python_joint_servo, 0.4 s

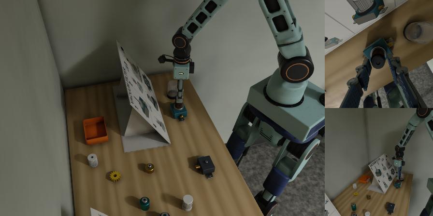R joints 45 26 -9 122 7 32 161, 272 -319 111, 0 0 -100, -64 -76 0, 39. Torso joints 437. Camera 929 428 1001, -43 -57 -70, -80 60 1
arm.servo_j([0.790, 0.456, -0.149, 2.136, 0.118, 0.559, 2.819])
arm.gripper.move(0.039)
torso.move(0.437)

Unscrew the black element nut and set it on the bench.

arm.servo_j([0.793, 0.456, -0.147, 2.136, 0.117, 0.559, 2.812])
arm.gripper.move(0.000)
